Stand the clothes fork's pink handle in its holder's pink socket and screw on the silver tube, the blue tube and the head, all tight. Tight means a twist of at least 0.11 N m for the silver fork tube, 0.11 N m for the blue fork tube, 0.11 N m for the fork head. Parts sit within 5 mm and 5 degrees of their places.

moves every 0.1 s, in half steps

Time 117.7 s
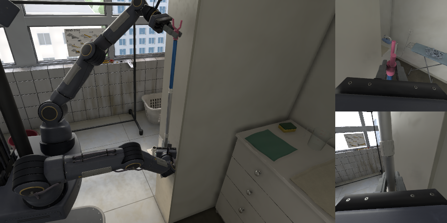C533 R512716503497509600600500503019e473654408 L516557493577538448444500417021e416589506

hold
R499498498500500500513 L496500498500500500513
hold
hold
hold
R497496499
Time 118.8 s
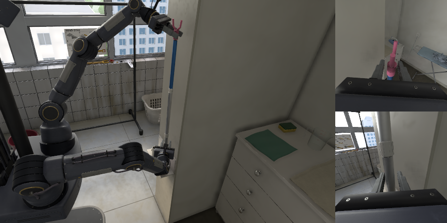C533 R514715503518508598598500482032e474651404 L517557494585536461459500409034e406584510

R513498495500560500500 L504500502498448492500
R512498493500562500500 L505500504498448492500
R511500491500560500500 L504500507499448494500
R513500490498564501500 L502498508499446494500
R513500486498570501500 L499498510501442493500
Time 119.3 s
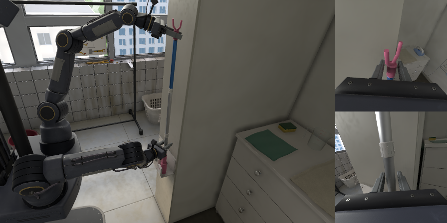C533 R517715501564508576576501435032e474651406 L518558495595530502503500400034e392575502

R510500485499572498500 L498498513502440495500
R511498482499572498500e467538567 L498496513501440497500
R508498482500572500500e460548568 L500496512502440499500
R504498479500572500482 L496498509502440499481
R501496481499560498500 L493498508500450500500
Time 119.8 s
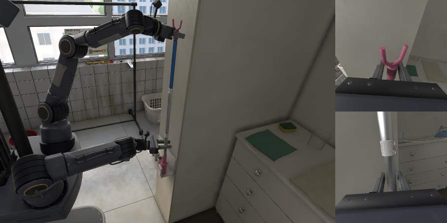C533 R520716497598510514514500401032e464661425 L518558500577528557559500419034e402575486

R498496485501548497500 L491498505500460500500
R499496489501528497500 L494500501500476500500
R498496497502506499500 L496500498502494499500
R499496503502486499500 L500498496500512500500
R499496507500472500500 L501498493500524500500
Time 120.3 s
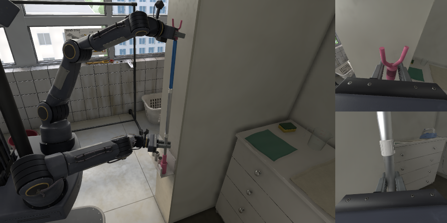C533 R520716496599509505505500400019e458665431 L518558500573528563566500424034e408577480

R500494512500456500500 L502500492500538500500
R498494513502440499492 L505500488500552500500
R494496515502432499500e549458424 L505500484498560501500
R492496514502428499500 L504500482501562502500e461500570
R490496515502428499500 L501500481501562502492e473504566
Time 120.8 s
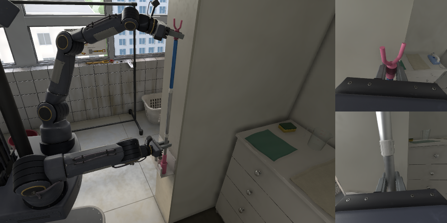C533 R518716500580509560560500420019e470654414 L520558497594528520521500402021e395575496

R487494514502428499500 L499498482500560500500e485510559
R485496511502430499500e520486445 L496500481500560500500e505522554
R486494508502428499500e507482480 L496500481500560500500
R483496507501428497500e493482513 L496500484500560500500
R482494505499430498500e491502528 L494498485500560500500
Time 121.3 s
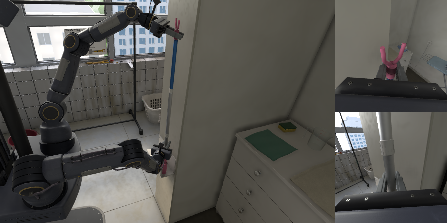C533 R514716503526508596596500474019e474648405 L519558493590528468466500406021e397580510

R483496503499440498500 L493498488500554500500
R487498501500452500500 L494498490499542498500
R490498499500470500500 L493498492499524498500
hold
hold
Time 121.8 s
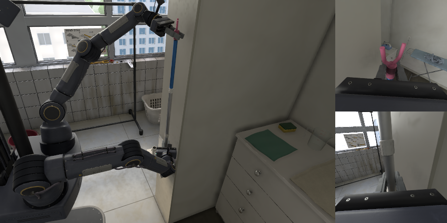C533 R512716503497508600600500503019e472654410 L518558492579528446444500417021e408588514

L496498498500500500500
hold
hold
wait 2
L495498496
hold
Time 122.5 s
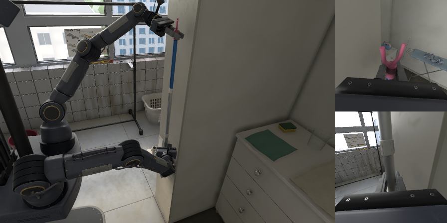C533 R512716503497508600600500503019e472654410 L518558492579528446444500417021e408588514

hold
hold
R499498498500502500513 L496498498500498500513
R499496498500506500500 L496498498500496500500
R503496498500516500500 L498498501500486500500
R508496498500530500500 L501498502500474500500
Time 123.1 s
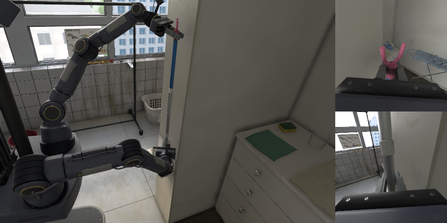C533 R513716503506508599600500494027e473652409 L519558492583528452450500413021e406586514

R511496496500548500500 L500498504500460500500
R513498495500562500500 L500498509500448500500
R510498494500564500500 L499498510500444500500
R511500491500564500500 L500500512500444500500
R512500489500566500500 L500500512500444500500
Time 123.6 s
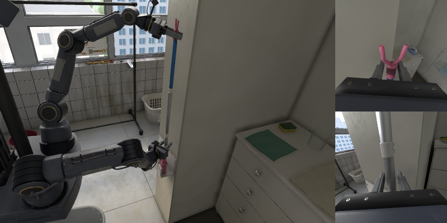C533 R516715502554508584584501446032e473648407 L519558495596528492492500400034e393577506

R513500486498568501500 L498498513500444500500
R512500484498572501500 L496496514500440500500
R511498482499572498500 L493498513501440502500
R508498482499572498500e460548571 L493498511503438501500
R505498481499572498482e453560568 L490498510502440499481
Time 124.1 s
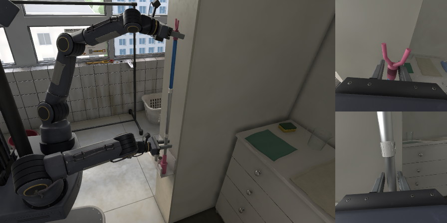C533 R520716498596509527527500404032e465655423 L518558499583528548550500413034e399574490

R501498481502562499500e450552563 L490498506500448500500
R497498483502548499500e454546553 L491498505500458500500
R499496489499528498500 L494500501502476499500
L496500498
R498496501502490499500 L500500496500508500500
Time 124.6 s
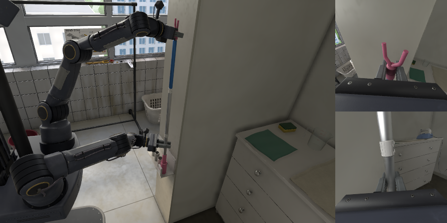C533 R520716496600509499499500400019e456664434 L517558500569527567569500428021e409577479

R498496505502474499492 L503500494500522500492
R499496510501456497500 L504502491500538500500
R497496515501440497500 L505502488498552501500
R494496515502432499500 L505502484499558503500
R492496514500430500500 L504502482501560502500
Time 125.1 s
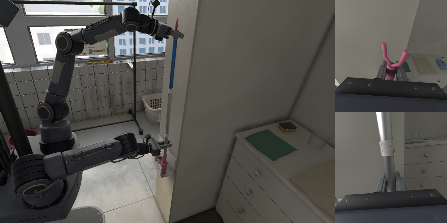C533 R519716499588509547547500412019e466653421 L519558498590528533534500406021e397574492

R489496513500428500500e536466429 L502504483500562500500
R487494514502428499500 L499504482500562500500
R485494511502428499500 L499504482501562502500
R486494508502428499500e509486474 L499504482501560502500e524530558
R485494506501428497500e495486507 L497502483500560500500
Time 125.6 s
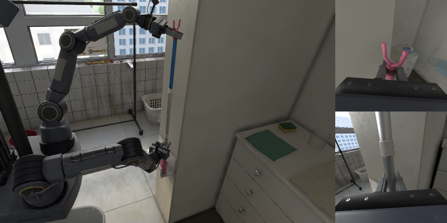C533 R515716503540508591592500460019e473647407 L519558493594528479478500402021e394578507

R482494505501430497500e494510517 L495502487500560500500
R484496500500438500500 L492502486500554500500
R487496498500450500500 L493500488500544500500
R489496497499468498500 L493502492500528500500
hold
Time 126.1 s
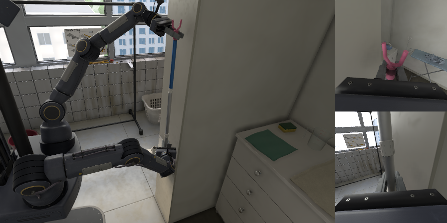C533 R512716503498508600600500502019e472653411 L518558492580528447444500417021e407587514

hold
hold
R501496497500502500513 L499502498500498500513
R501496497500506500500 L499502498500496500500
R505496497500516500500 L500502500500486500500
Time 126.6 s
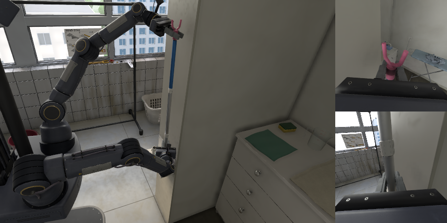C533 R512716503501508600600500499024e472653411 L518558492581528448446500416021e407587514

R510496497500530500500 L504502502500474500500
R510496497500550500500 L504502507500458500500
R513496495500562500500 L501498511500446500500
R512498493500566500500 L499496510500442500500
R513500490500564500500 L500498512500446500500
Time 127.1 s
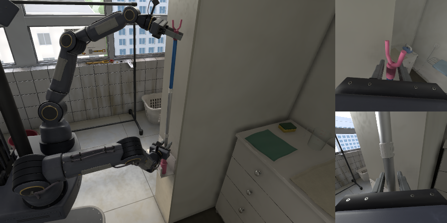C533 R516715502550508586587501450032e473647407 L519559494595528487487500401034e394578508

R512502489500566500500 L499498514500444500500
R513500486500570500500 L496498514502442499500
R512498484498572501500 L493496513502440499500
R511498482499570498500 L493496513500440500500
R508498482499572498500 L493496511500438500500
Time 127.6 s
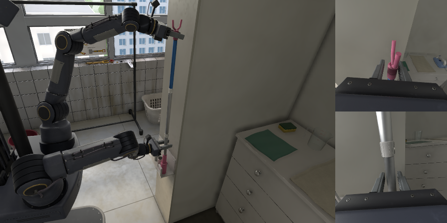C533 R519716499589509545545500411032e466651422 L519559498590528534535500406034e396574493

R505498481500572500482 L492498509502440499481
R499498482500562500500 L490498506502448499500
R498498485501548497500 L490498503500460500500
R499496489501526497500 L493498499500478500500
L496500498500494500500
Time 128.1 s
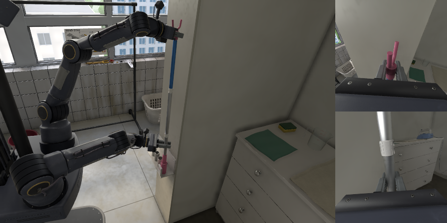C533 R520716495600509498498500400019e455662435 L517558500569528567570500428021e409577479

R499496503500488500500e516494484 L500500496500510500500
R499496507500472500492 L502500495500524500500
R500496512502454499500 L504500491500538500492
R497494515502438499500 L505502488500552500500
R494494515502432499500 L505502484500560500500
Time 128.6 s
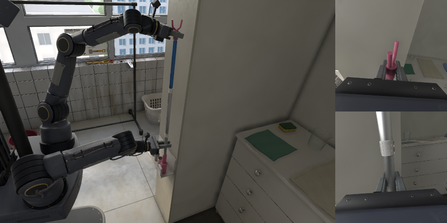C533 R519716499593509536536500407019e463654426 L518558499587528541543500410021e399574488

R492494514502428499500 L504502482501562502500
R490494515502428499500 L504502482501562502500
R488494511502430499500 L501502481500560500500
R487494510502428499500 L497502483500560500500
R486494508501428497500e511494475 L497502483500560500500
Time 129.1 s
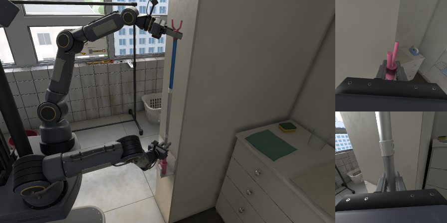C533 R516716502551508586586501449019e472647410 L519558494595528489488500401021e392576504

R485494506501428497500e498496508 L496502481500562500500e543536556
R482494505501428497500e494518517 L493502483500562500500
R485496502500440500500 L492502491500552500500
R487496498500452500500 L494500490500542500500
R492496498499472498500 L495500491500524500500
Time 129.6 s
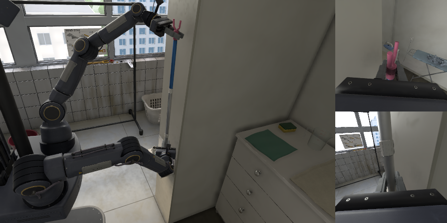C533 R512716503501508600600501499019e471652412 L518558492582527449447500415021e406586514

L494500494500510500500
hold
R499496498
R499496498500500500513 L499502498500500500513
L499502498500498500500
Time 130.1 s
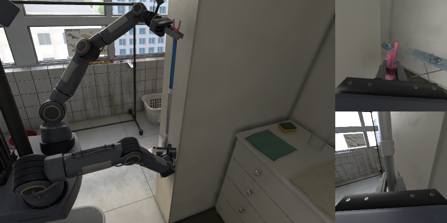C533 R512716503497508600600500503019e471653413 L518558492579527446444500417023e408587514

R499496498500504500500 L499502498500496500500
R502496499500514500500 L499496498500488500500
R506498499500528500500 L498496501500476500500
R510498497502546499500 L500498504500462500500
R513496495500560500500 L502500508501448502500
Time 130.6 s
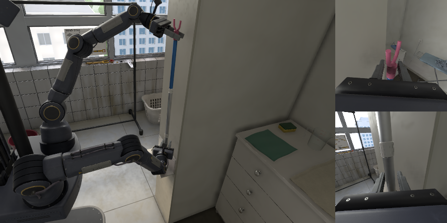C533 R514715503525507597597500475032e472648410 L519559493590528466464499407034e399583513

R514498492498566501500 L501498511501444502500
R513500490500566500500 L500498512502444499500
R512502489500568500500e480502546 L499498514502442499500
R513500486500570500500 L496498514500440500500
R512500484499572498500 L495496512500440500500
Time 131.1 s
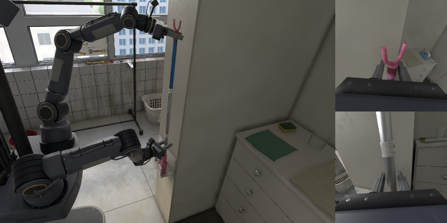C533 R518716500577508563563501422032e468646417 L519559497594528517518500402034e392574499

R511498482499572498500 L494496510502440499500
R508498482500572500500 L493498511502438499500
R505498481500572500482 L490498510500440500482
R501498481500564500500 L491496508500448500500
R500498484500550500500 L492498502502458499500
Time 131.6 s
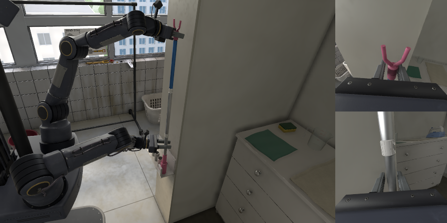C533 R520716496599510506506500400027e457657434 L517558500573528562565500424022e404575482

R499496489501528497500 L493500499502474499500
L496500498500492500500
R498496501499490498500 L501500497500510500500
R498496505500474500492 L502500495500522500492
R499494510502456499500 L504502491500536500500
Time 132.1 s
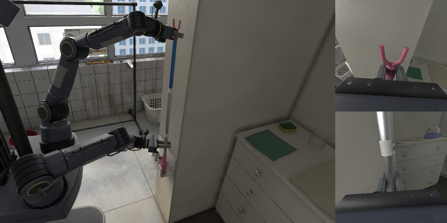C533 R520716496599509507507500400019e456657435 L517558500574528562564500423021e405576481

R497494515502440499500 L506502485501552502500
R495494516501432497500e543452441 L505502484499558503500
R493494516502428499500e541462435 L504504482498562501500e460502571
R489494513502428499500e536470438 L503504480500562500500
R488494511502428499500e531480441 L499504482500562500500
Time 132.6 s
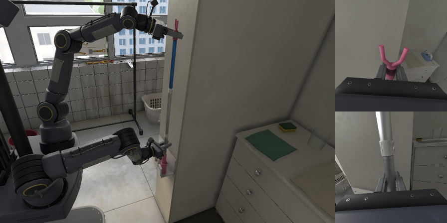C533 R517716501572509569569500428019e467646420 L519558496595528511511500401021e393574499

R488494511502430499500e527494446 L500504484500560500500
R486494508502432499500e517500465 L500504484501558502500
R485494506502432499500e505504488 L497502483501558502500
R484494504502430499500 L495502482500560500500
R485494502502438499500 L493502488500554500500
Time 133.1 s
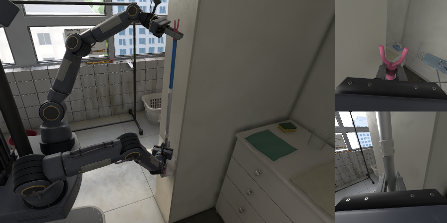C533 R514716503522508597598500478019e471647412 L519558492589528464463500407021e398581511

R487494498500450500500 L494500490500544500500
R490496499500468500500 L493502492500528500500
hold
hold
hold
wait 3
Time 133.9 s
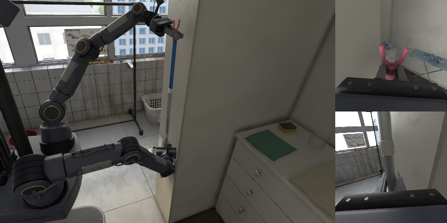C533 R512716503497509600600500503019e471653413 L518558491579528446444500417021e407587514

R499494498
hold
hold
L496498498
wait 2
L498500497
L498498497
hold
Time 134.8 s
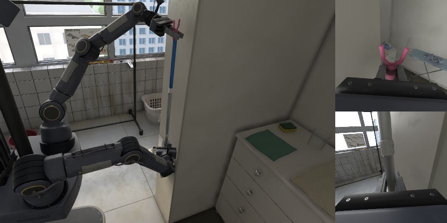C533 R512716503497509600600500503019e471653413 L518558491579528446444500417021e408587513

hold
hold
R501496497500500500513 L496502498500498500513
R501496497500504500500 L499504498500496500500
R505496497500518500500 L500504500500486500500
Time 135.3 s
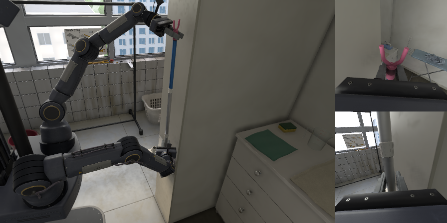C533 R513715503500508600600500500031e471652413 L518558492581528448446500416022e407586513

R508498498500532500500 L502502503500474500500
R510498497500550500500 L501498506500458500500
R512498493500562500500 L500498509500446500500
R511500491500566500500e495484507 L499498510500442500500
R513500490500566500500e485494531 L501498513500444500500
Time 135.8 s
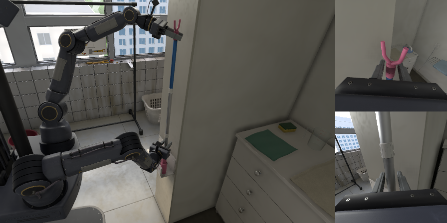C533 R516715502545508589589501455032e471645411 L519559494594528483482500402034e393578507

R515500489500568500500 L499498514500442500500
R513500486498570501500 L496498514502442499500
R509500483498570501500 L494494510502440499500
R508498482499572498500 L494496510500438500500
R507500480501572497500 L493496511500440500500
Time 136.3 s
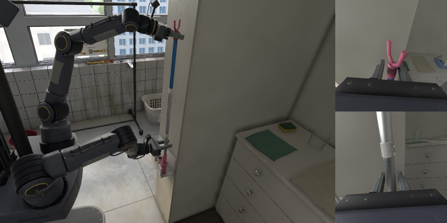C533 R519715499592509537538500407032e463648426 L519559499587528540542500409034e396574492

R505498481502572499482 L490496510502440499481
R502498483500560500500 L490496506502450499500
R498498485500546500500 L492498502500462500500
R499496489500526500500 L494500501500478500500
R498496497500504500500 L496500498502496499500
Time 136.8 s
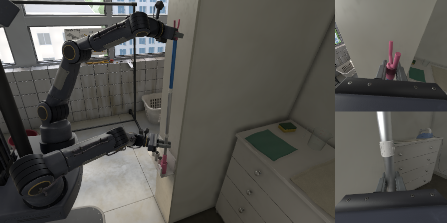C533 R520716496600510498498500400019e453659437 L517558501569528567570500428021e408577478

R499496503501486497500 L499500494500512500500
R501496506501472497500 L502500492500524500492
R500496512502452499492 L506502490500540500500
R496496514502438499500e545448445 L507502487501554502500
R494494515500430500500e544452440 L505502484501560502500
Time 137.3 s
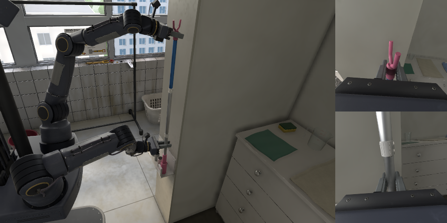C533 R519716499592509538538500407019e461651429 L519558498587528540541500409021e398574488

R493494516500428500500e539458439 L502502483500560500500
R489494513502430499500e534474442 L501504481500560500500
R488494511502430499500 L501504481501560502500
R487494510500430500500 L499504482501560502500
R486494508502432499500e514500472 L497502483500558500500
